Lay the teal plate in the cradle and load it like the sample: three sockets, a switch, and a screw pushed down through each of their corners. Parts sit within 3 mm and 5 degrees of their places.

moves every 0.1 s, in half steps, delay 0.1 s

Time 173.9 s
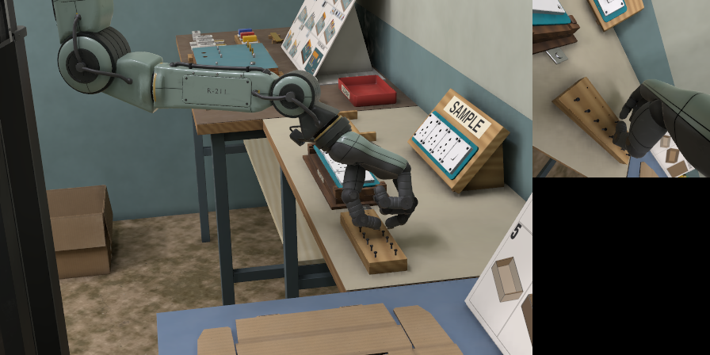C521 R540647570506590456599500514000t522544629i525570631m508552589r486548579e424579606

hold
hold
Rt500502500i500498500
Rt500505500i500495500
hold
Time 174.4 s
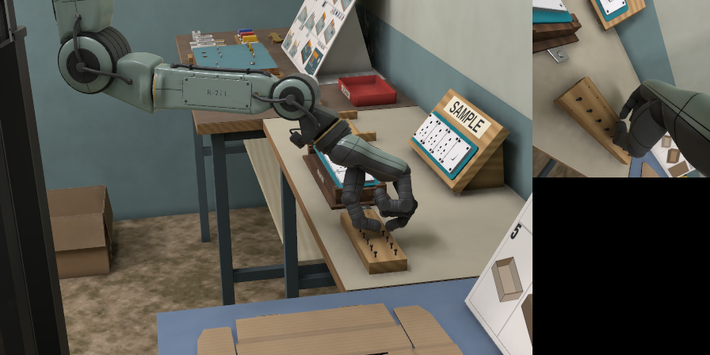C521 R540648570506590456599500514000t522545629i525569631m508552589r486548579e425579606

Rt500504500i500495500
Rt500501499i500498499m500501500
Rm500501498r500500498
R500498500m500500497r500500497
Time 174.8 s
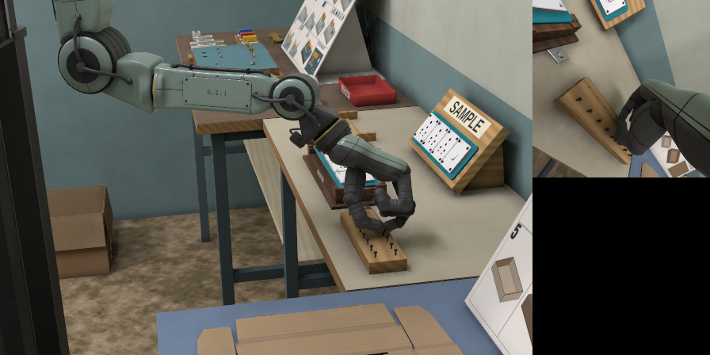C521 R540647570506590456599500514000t522548629i525566632m508552589r486548579e425579606

R500492500t501502499i501498499m500500497
R500482504r500501498
R499466520
R495458542
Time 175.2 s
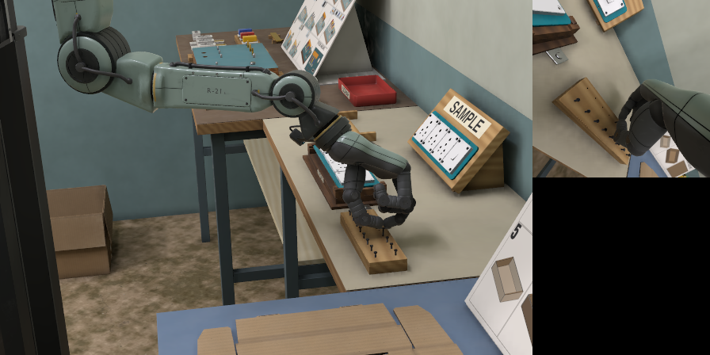C521 R540645571506590456599500514000t522547629i525565631m508553586r486549576e424579606

R493470573
R492490598
R492498607
R491500609
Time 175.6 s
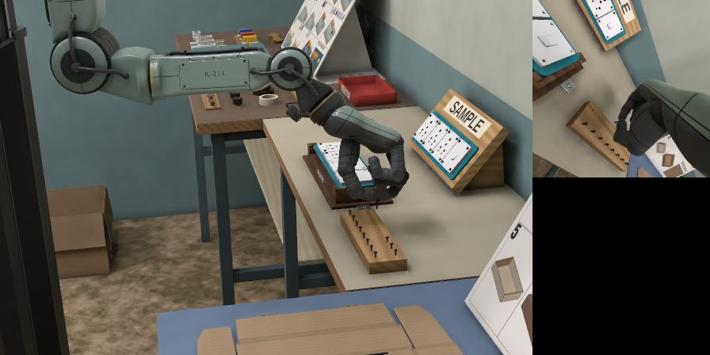C521 R538639588506590456599500514000t522547629i525566631m508553586r486549576e420579607

R491500609
R490500611
R492500612504500502500
R493500610
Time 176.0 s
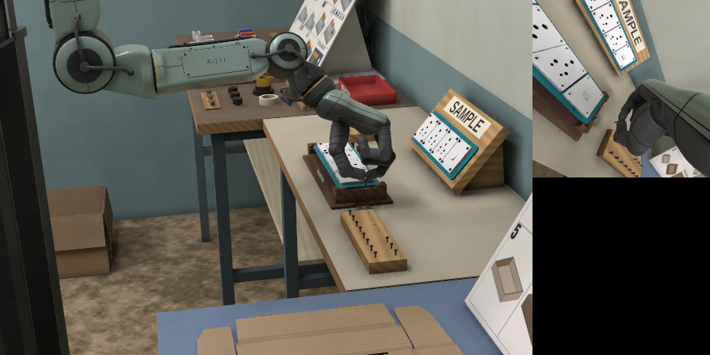C521 R537639610506589456599500514000t522547629i525566631m508553586r486549576e420579607

R493498610
R490498611502500501500
R491498609
R493500610
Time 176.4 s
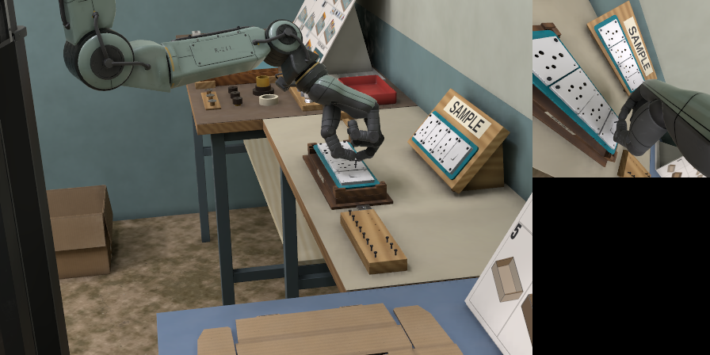C521 R534639637506590456599500514000t522547629i525566631m508553586r486549576e428579611

R493500610
R492500607
R493504588
R495508564
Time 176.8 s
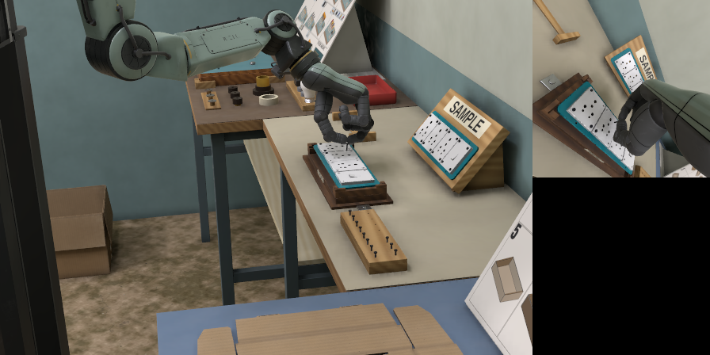C521 R533639660506590456599500514000t522547629i525566631m508553586r486549576e436577621

R498508532
R500504509
R500500500
hold
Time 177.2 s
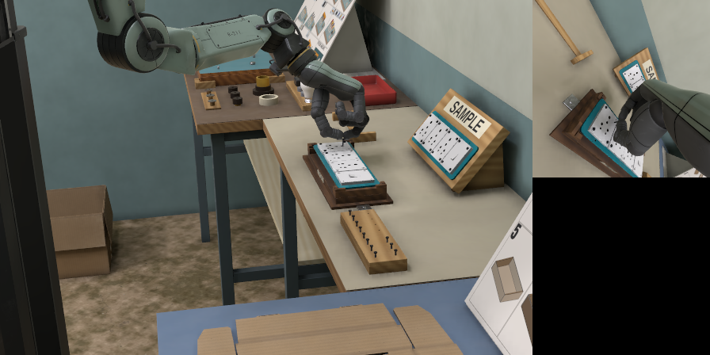C521 R532640667506590456599500514000t522547629i525566631m508553586r486549576e438576624

R501500498
R509500495
R514500494
R514502494
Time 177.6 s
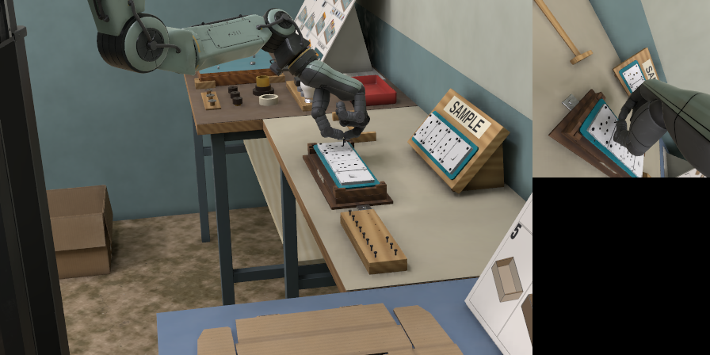C521 R533640666506590457599500514000t522547629i525566631m508553586r486549576e439576624

R509502495
R504502497
R503504499
hold
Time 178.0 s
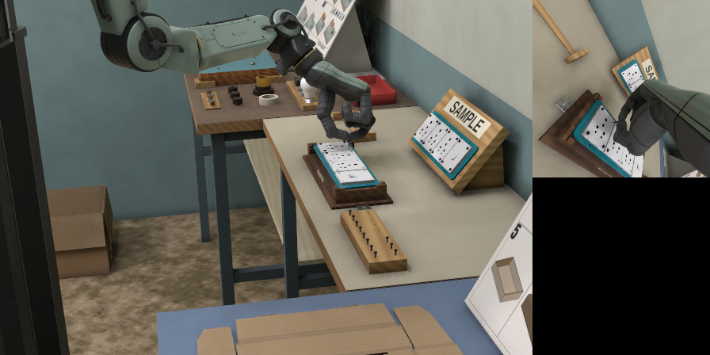C521 R535640665506590457599500514000t522547629i525566631m508553586r486549576e439576624

R501504498
R501504498
R501504498
R500504500
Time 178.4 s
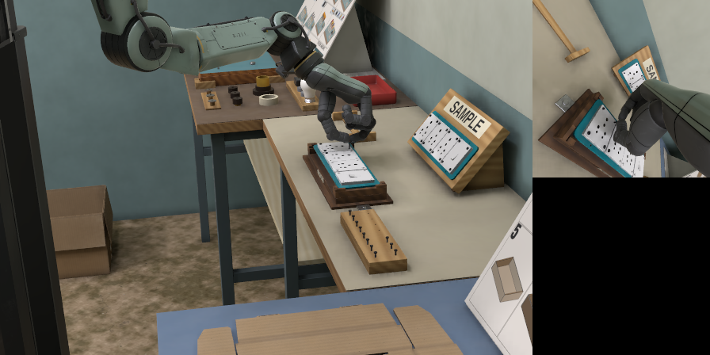C521 R535642665506590457599500514000t522547629i525566631m508553586r486549576e440576624

R500506500
R500506500
R500506500
hold
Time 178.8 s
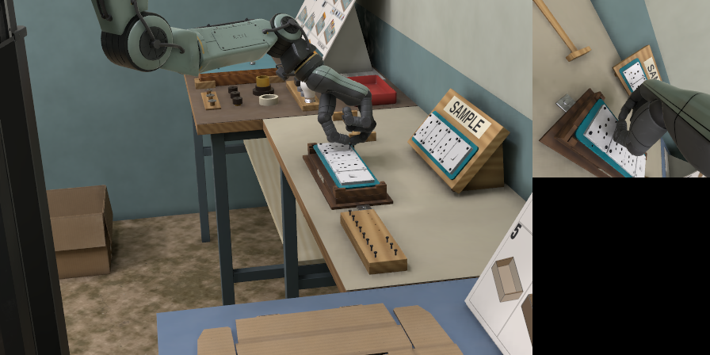C521 R535643665506590457599500514000t522547629i525566631m508553586r486549576e440576624

hold
hold
Rt500501500i500499499m500500499
Rt500499500i500499500m500500501
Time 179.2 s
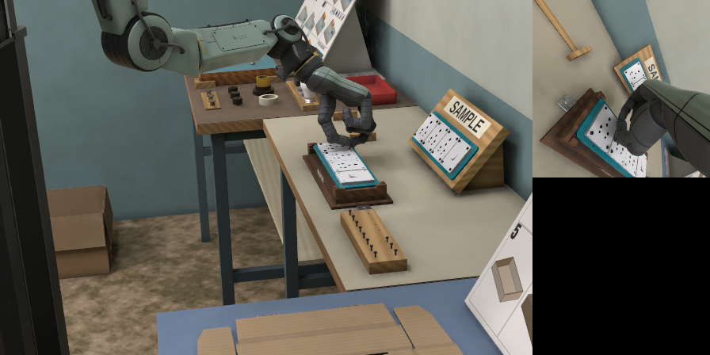C521 R535643665506590457599500514000t522547629i525566631m508553586r486549576e440576624

Ri500501500m500500501
Rt500499500m500500501
Rt500497500i499504500m500500501r500500501
Rm500500502r500499502
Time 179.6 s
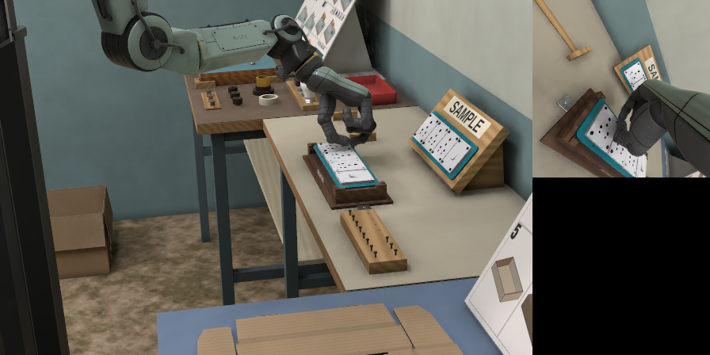C521 R535643665506590457599500514000t522546629i525566631m508553586r486549576e440576624

Rm500500502r500499503
Rm500500502
R500496500r500500502
R500490500
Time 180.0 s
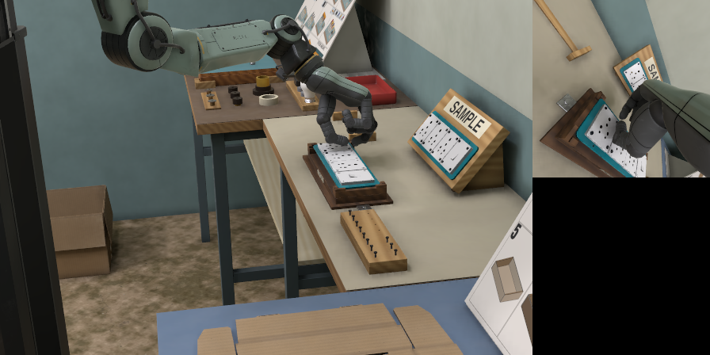C521 R535643665506590457599500514000t522544629i524569631m508552589r486548579e440576624

R492488498
R479492497
R478502496
R488514497
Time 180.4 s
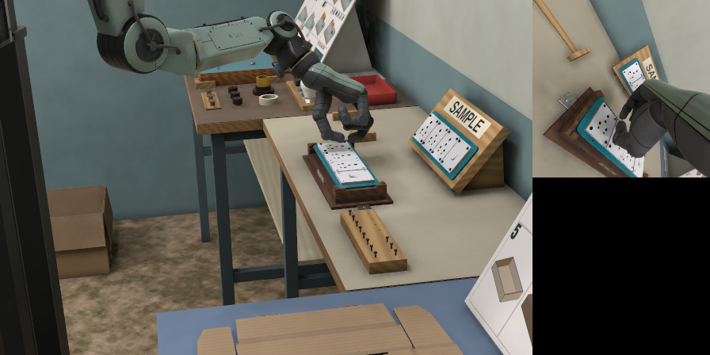C521 R532641664506590457599500514000t522544629i524569631m508552589r486548580e437577623

R498516499
R502514501
R502510501
hold
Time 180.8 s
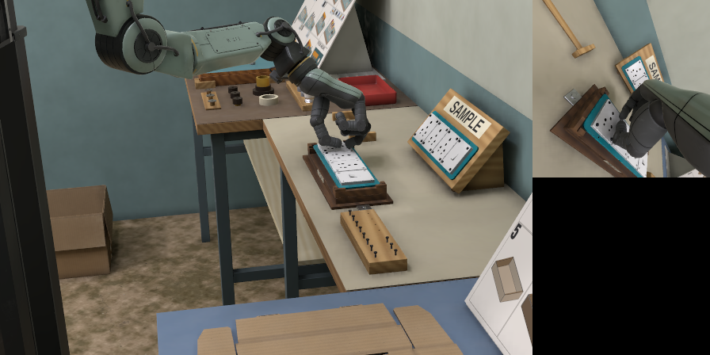C521 R532644665506590457599500514000t522544629i525569630m508552589r486548580e437576623

R498500499
R499492497
R502486483
R505484458
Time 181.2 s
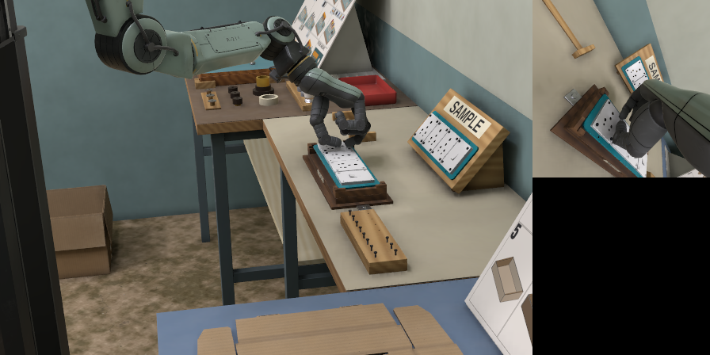C521 R532643663506590457599500514000t522544629i524569631m508552589r486548580e437577622

R505488431
R506494410
R509500400
R509502400
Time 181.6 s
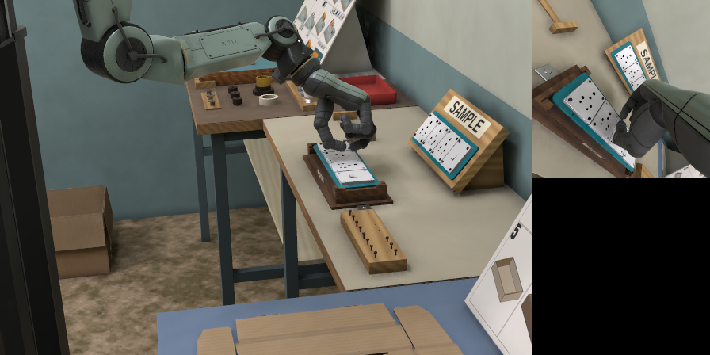C521 R534641645505590457599501514000t522544629i524569631m508552589r486548580e430579613

R509500400
R509500400
R508500402
R509502400
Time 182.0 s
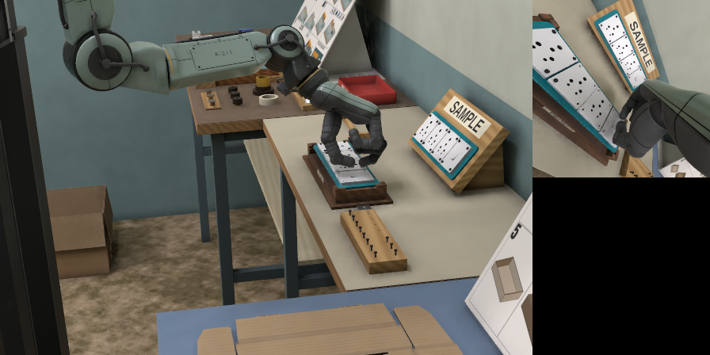C521 R535641623505590457599501514000t522544629i524569631m508552589r486548580e423579608

R509502400
R509502400
R509500400
R508500402
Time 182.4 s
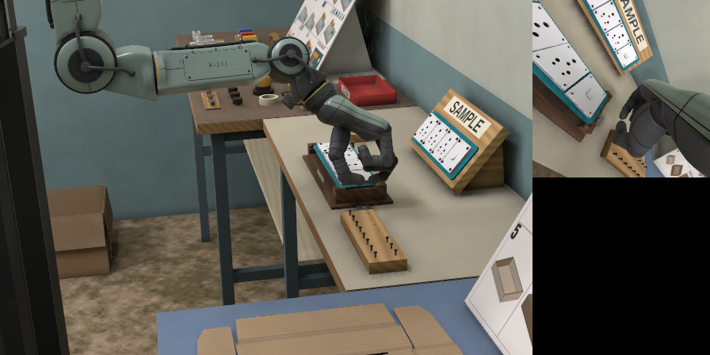C521 R537642604505590458599501514000t522544629i524569631m508552589r486548580e421579607

R508500402
R509502400
R509502400496500498500
R509500400
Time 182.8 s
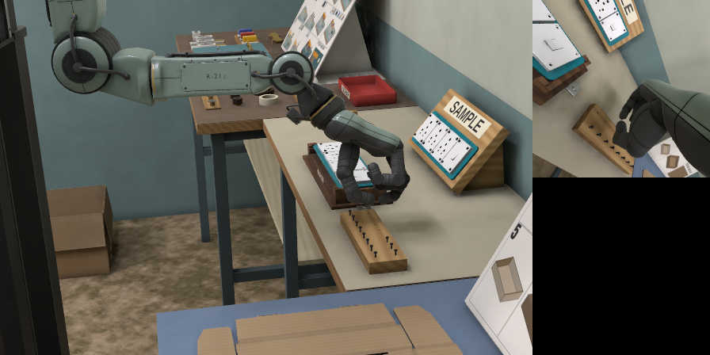C521 R539642582506590457599500514000t522544629i524569631m508552589r486548580e421579607

R509504413
R506512434
R504512460
R501506485
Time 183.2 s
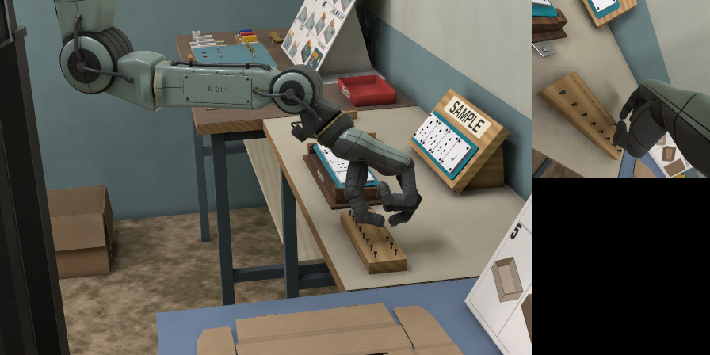C521 R541644564506590457599500514000t522544629i524569631m508552589r486548580e426579605

hold
hold
hold
R501510503
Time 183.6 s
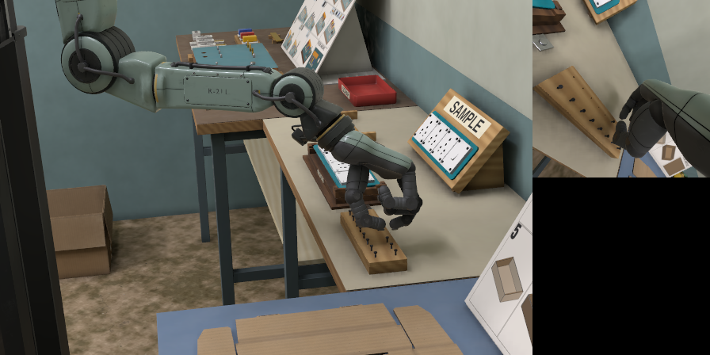C521 R541644564506590456599500514000t522544629i524569631m508552589r486548580e426579605

R500518504
R501516503
R500512500
R500506500
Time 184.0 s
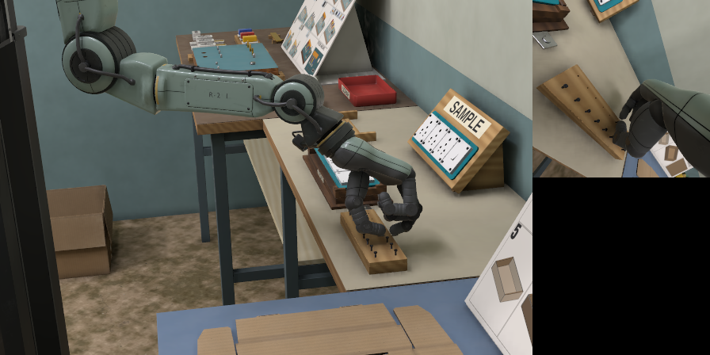C521 R541647564506590456599500514000t522544629i524569631m508552589r486548580e427579605

hold
hold
Rt500503500i500496500
Rt500505500i501495500
Ri501494500
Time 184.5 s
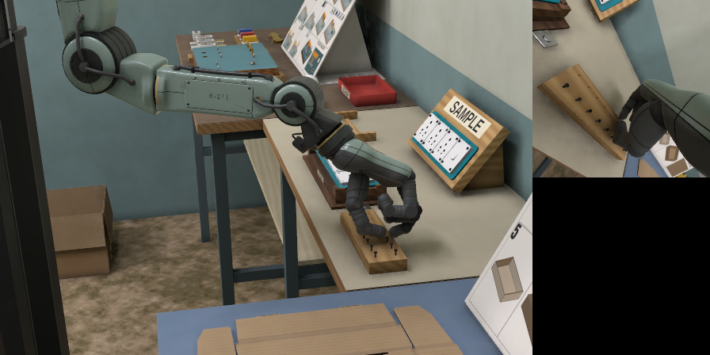C521 R541648564506590456599500514000t522546629i525566631m508552589r486548580e427579605

Rt500504500
Rt500500499i500499499m500500499r500500499
Ri500499498m500500498r500500497
R500496500m500500497
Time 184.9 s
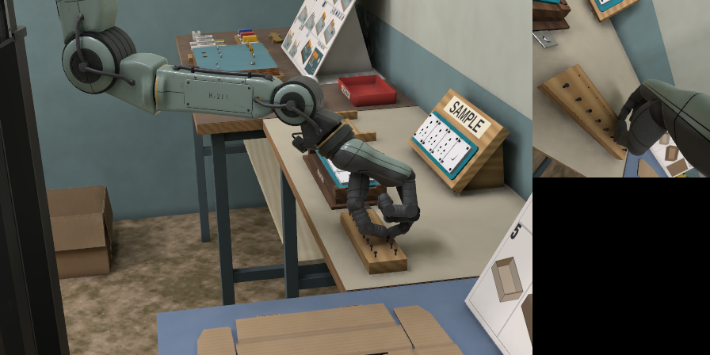C521 R541647564506590456599500514000t522547629i525565632m508552589r486548579e427579605

R500486500t500503499i500497499m500500497r500500497
R497474510
R495460524
R492462549
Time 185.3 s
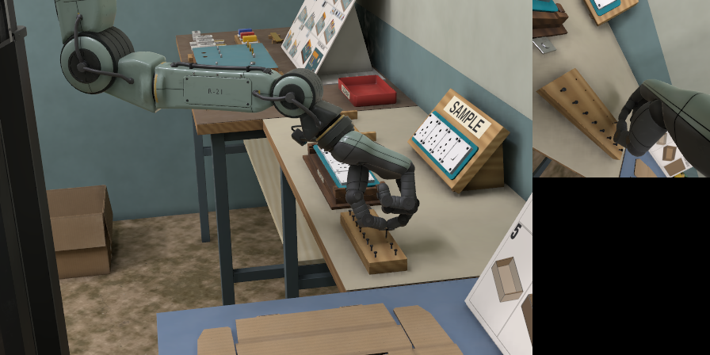C521 R540643566506590456599500514000t522547629i525565632m508553585r486549576e426579605

R486480578
R482496596502500501500
R482500600
R482500600
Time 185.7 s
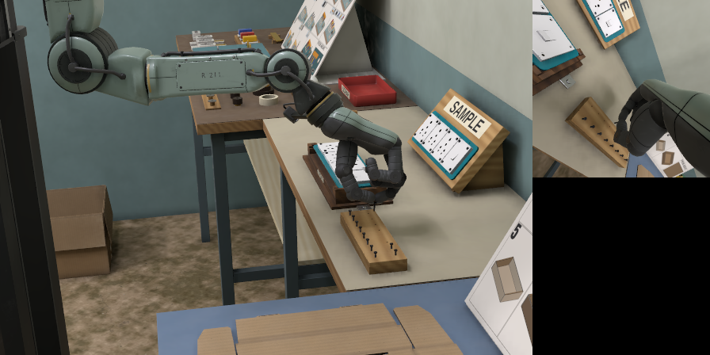C521 R537639586506590456599500514000t522547629i525565632m508553585r486549576e418579607

R482500600
R481498602
R482500600
R482500600
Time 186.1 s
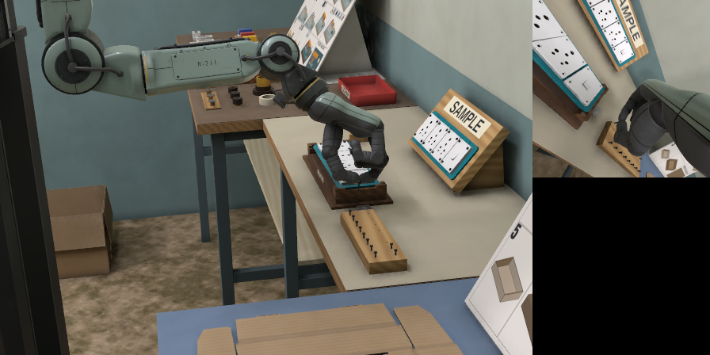C521 R533639608507590456599499514000t522547629i525565632m508553585r486549576e416579606

R482500600
R484500601
R483500603
R481498602
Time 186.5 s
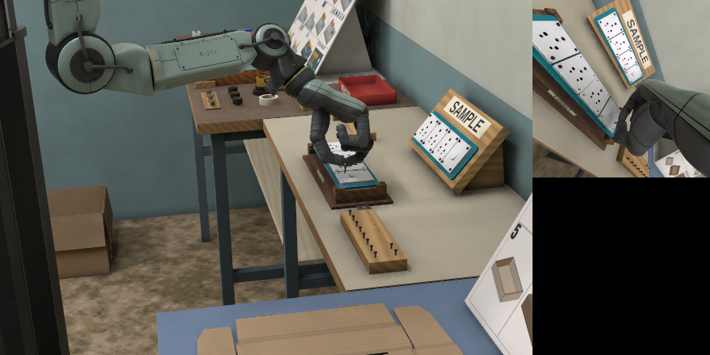C521 R529639627507590456599499514000t522547629i525565632m508553585r486549576e418579606

R482498600503500504500
R486502589
R489510568
R492510543
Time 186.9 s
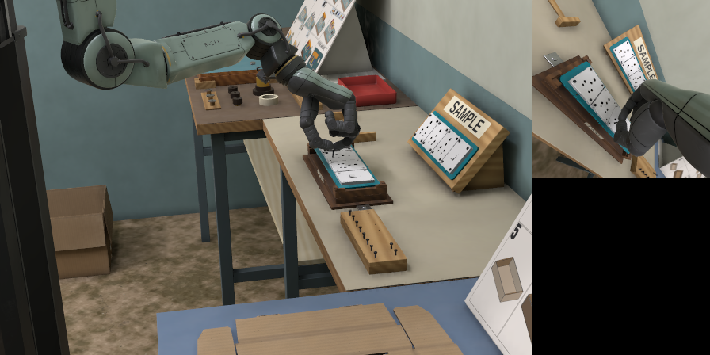C521 R525639648506590457599500514000t522547629i525565632m508553585r486549575e425579610

R497506519
hold
hold
hold
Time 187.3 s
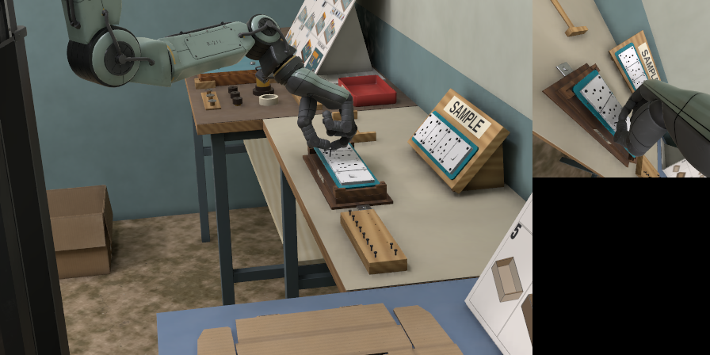C521 R525640652506590457599500514000t522547629i525565632m508553585r486549575e427579612

R501500494
R501502489
R501502489
R502502492
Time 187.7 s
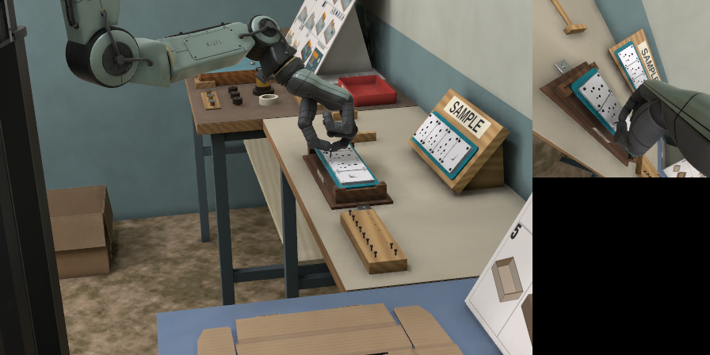C521 R525640650505590457599501514000t522547629i525565632m508553585r486549575e427579612

R502502496
R501504498
R501504498
R501504498
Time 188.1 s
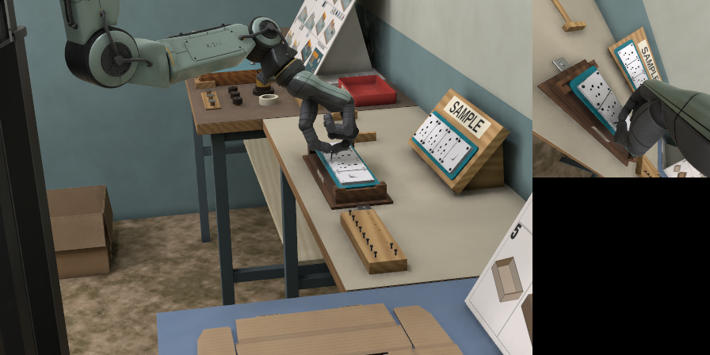C521 R525641649505590457599501514000t522547629i525565632m508553585r486549576e426579611

R501504498
R500504500
R500504500
R499506502
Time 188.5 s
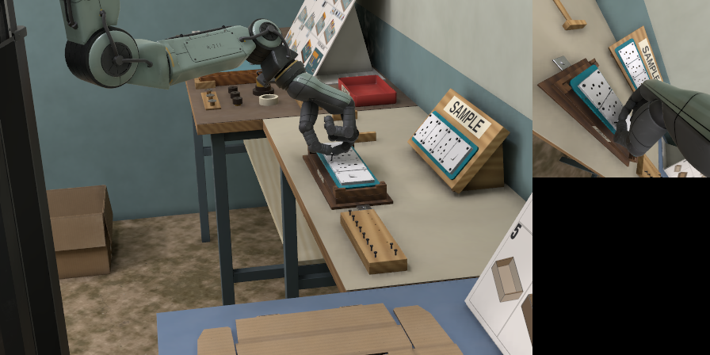C521 R525642649505590457599501514000t522547629i525565632m508553585r486549575e426579611

R500506500
R500506500
hold
hold
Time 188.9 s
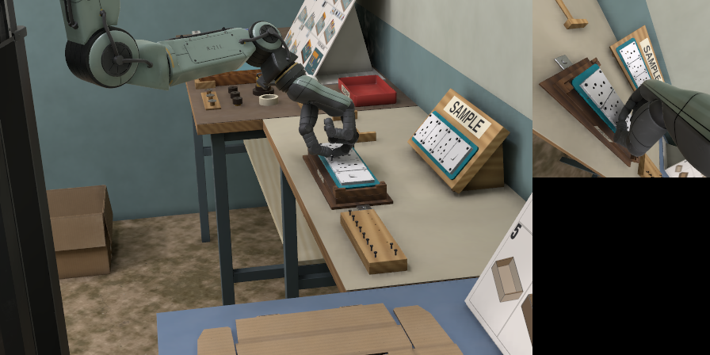C521 R525643649505590457599501514000t522547629i525564632m508553585r486549576e426579612

hold
Rt500501499i500499499
Rt500501500i500500501
Rt500499500i500501500
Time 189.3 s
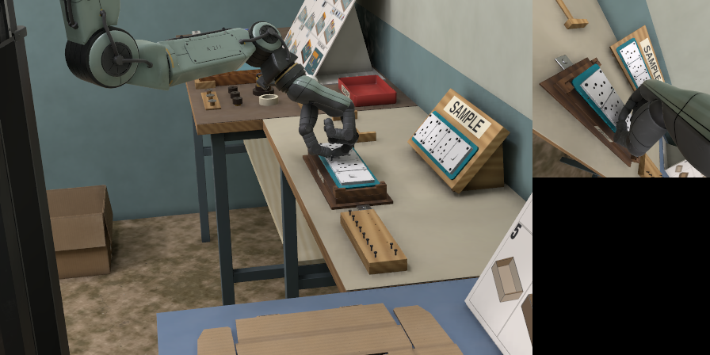C521 R525643649506590457599501514000t521547629i525565632m508553585r486549576e426579612

hold
Rt500498500i500502500
Rt500496500i499505500m500500502r500500502
Rt500498499i499504499m500500503r500500503
